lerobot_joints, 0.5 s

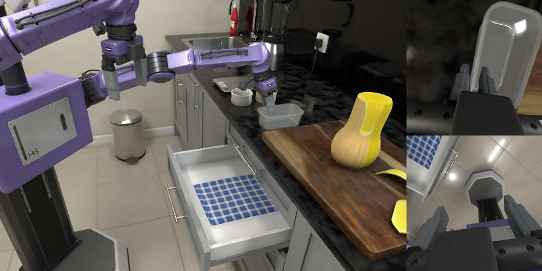R joints 146 -5 71 54 98 135 -172, 419 67 1164, 0 0 -100, 0 -100 0, 94. L joints 115 11 -60 35 81 -89 32, 661 546 959, 29 10 -95, 70 -70 14, 20. Torso joints 609. Camera 918 -469 1454, -40 76 -52, 88 47 1
{"right_j1.pos": 145.8, "right_j2.pos": -5.2, "right_j3.pos": 71.0, "right_j4.pos": 54.0, "right_j5.pos": 97.9, "right_j6.pos": 134.7, "right_j7.pos": -172.1, "right_grip.pos": 100, "left_j1.pos": 114.7, "left_j2.pos": 11.0, "left_j3.pos": -59.7, "left_j4.pos": 35.1, "left_j5.pos": 81.1, "left_j6.pos": -89.3, "left_j7.pos": 31.6, "left_grip.pos": 21, "t1.pos": 609.1}

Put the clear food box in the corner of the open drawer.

{"right_j1.pos": 145.8, "right_j2.pos": -5.1, "right_j3.pos": 71.0, "right_j4.pos": 54.0, "right_j5.pos": 97.9, "right_j6.pos": 134.7, "right_j7.pos": -172.2, "right_grip.pos": 100, "left_j1.pos": 113.1, "left_j2.pos": 12.0, "left_j3.pos": -59.2, "left_j4.pos": 33.3, "left_j5.pos": 80.9, "left_j6.pos": -88.5, "left_j7.pos": 31.9, "left_grip.pos": 21, "t1.pos": 609.1}
